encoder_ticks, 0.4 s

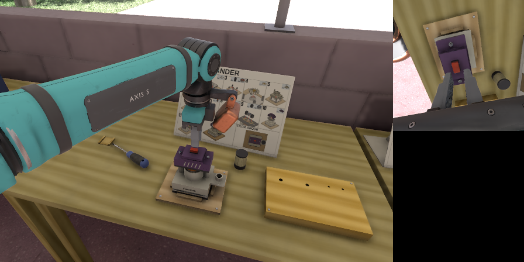R joints 13 -6 98 0 88 67, 587 -119 1035, 0 0 -100, 98 18 0, 20. Camera 138 -316 1434, 73 32 -60, 41 -91 1
2194,1985,3159,2050,3045,2810,20

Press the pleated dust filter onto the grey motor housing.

2236,2090,3089,2050,3011,2767,60
